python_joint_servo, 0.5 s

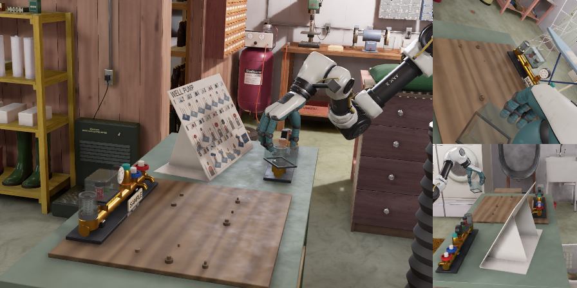R joints 17 37 114 18 -97 36, 472 -420 1085, 0 0 -100, 88 -48 0, 49, tips 16 11 125, 20 76 125, 4 75 125, -13 74 122, -27 72 109. Torso joints 446. Base. Camera 1685 253 1482, -78 -56 -28, -60 80 4
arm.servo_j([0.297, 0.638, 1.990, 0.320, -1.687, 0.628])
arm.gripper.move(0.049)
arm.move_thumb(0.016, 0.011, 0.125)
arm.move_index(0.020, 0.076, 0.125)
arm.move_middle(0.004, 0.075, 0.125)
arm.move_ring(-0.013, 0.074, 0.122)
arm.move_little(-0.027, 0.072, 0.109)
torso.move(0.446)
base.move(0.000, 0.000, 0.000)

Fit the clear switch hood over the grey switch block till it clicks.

arm.servo_j([0.295, 0.641, 1.994, 0.323, -1.687, 0.631])
arm.gripper.move(0.034)
arm.move_thumb(0.015, 0.042, 0.119)
arm.move_index(0.020, 0.058, 0.121)
arm.move_middle(0.004, 0.067, 0.123)
arm.move_ring(-0.012, 0.071, 0.121)
arm.move_little(-0.027, 0.071, 0.109)
base.move(-0.002, 0.001, -0.068)
